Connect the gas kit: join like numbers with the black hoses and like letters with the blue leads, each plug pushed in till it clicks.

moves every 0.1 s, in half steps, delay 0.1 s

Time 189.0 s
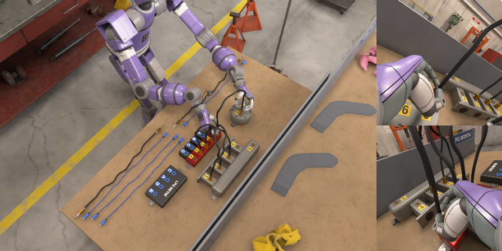C557 R529889494569572486481500402000t519538606i519556607m507545563r490544556e432877553 L559884520463539415409503541000t518463606i519445608m506455562r490457555e514864633

R500504500510506540500 L500508500
R502504500508506540500t503525481i506475481
R504506500508504538500 L502510500
R506510498510504538500t503526480i506474480 L502512500
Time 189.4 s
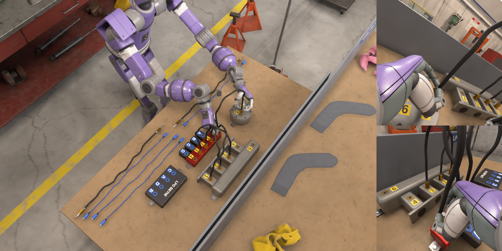C557 R529890494546588489477500403000t519539605i519556606m507545563r490544556e443868551 L559884520464539415409503541000t518463606i519444608m506455562r490457555e514864633

R506512498510504538500t503526481i506474481 L500514500
R506516498508504536500 L502518500
R504524498507502524500i506475482 L502526500
R502526498504500510500 L500534500
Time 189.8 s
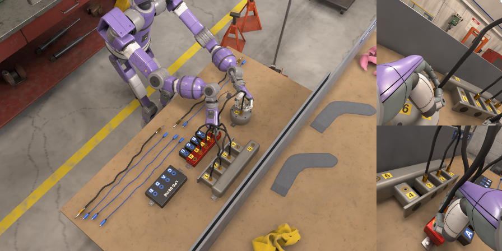C557 R529891494522597494474500403000t519539604i519556606m507545563r490544556e454856551 L559885520464539415409503541000t518463606i519444608m506455562r490457555e514864632

R500532498 L500534502
R500542498 L500542504
R500550498t503525483i506475483 L500550504
R500554500 L500556504
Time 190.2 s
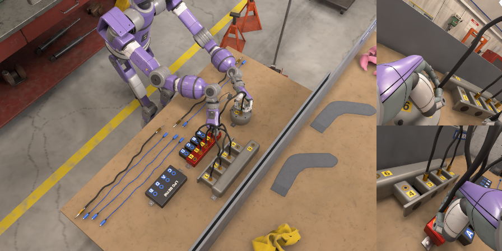C557 R529893494522597493475499403000t519539602i519556604m507545563r490544556e456854552 L558886519464537415409504540000t519462605i519444608m506455562r490457555e512863631

R500546500
R500530500
R500518500 L504522504
R500506500 L504510502
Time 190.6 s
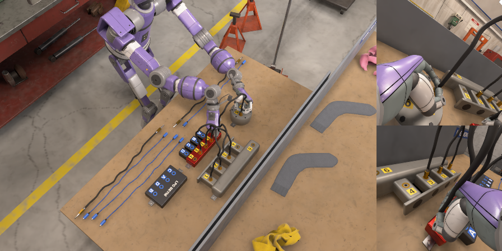C557 R529895494522597493474499403000t519539603i519556604m507545563r490544556e456855552 L558889519464538415409504541000t519461605i519443608m506455562r490457555e512864630

R500504500 L504508502
hold
L504508504
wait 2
L504506502i506527479
R500504500t502517490i504482490m500500502r500499502 Lt502481488i504519486m500501503r500501502
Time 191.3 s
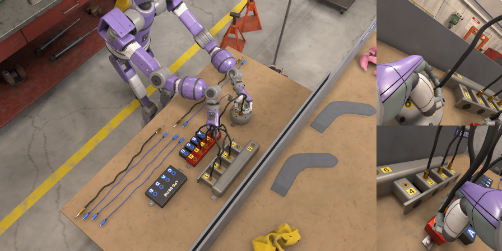C557 R529895494521598494474500403000t519539604i519556605m507545563r490544556e456855552 L558889519463539415409503541000t519462606i519444608m506455562r490457555e512864631

Rt499501499i500498499m500498507r500499505 L504506502502500502500t500498497i501503496m500501506r500501505
Rt498489502i498511502m499500508r500496508 L504506504t499511501i499490500m500501510r500504507
R500502502t498487502i498514502m499499508r500498508 L504506504502500504500t498513501i498487500m500499507r500503507
R498496502t497486503i498514502m499500506 L504502506t498513502i497487501m500500506r500501506
R496480502t499492502i499507501m500500506r500500503e494496490 L506494510t499506500i499494500
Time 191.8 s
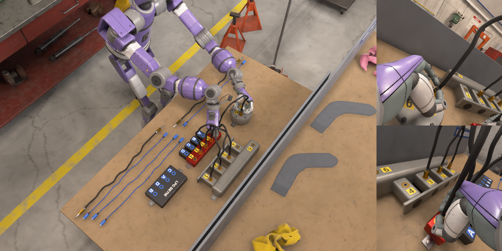C557 R528895494520598495474500403007t518532605i518563607m506544571r490540563e456855552 L559890520463539416409501541009t518470606i518437607m506456571r490461562e513864631

R492466504t500498500i500501500 L505494520502500500500t500501500i500499500m500501502e515508529
R482460509500496500500t500501500i500498500 L501492534504496500500i500502500e520518551
R469462519500490502500t500503500i500497500m500501500 L494492548508494498500t500498500i500502500
R453470528500482504500t500503499i500497499m500500498 L481494563516490495500t501494498i501505498m500500499r500500499
